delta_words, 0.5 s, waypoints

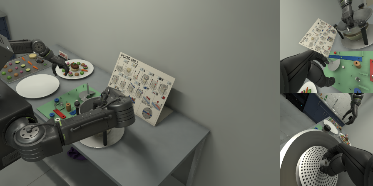R -167 937 1040, 0 100 0, -69 0 72, 14, tips 13 26 104, 20 52 105, 5 53 105, -9 35 47, -18 35 42. L -412 851 1273, 0 100 0, -99 0 -15, 40, tips 13 -13 104, 20 -65 106, 5 -66 105, -8 -33 56, -18 -33 50. Base. Camera 1063, 3 60 80, 100 -5 0

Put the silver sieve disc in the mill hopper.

R right 2 down 7 near 1 tipaway 0 close 14t501512496i499495499m500495498r500500500l501499501 L up 1 near 1 open 1t500500500i500500500m500500500r500500500l500500500 B500500500
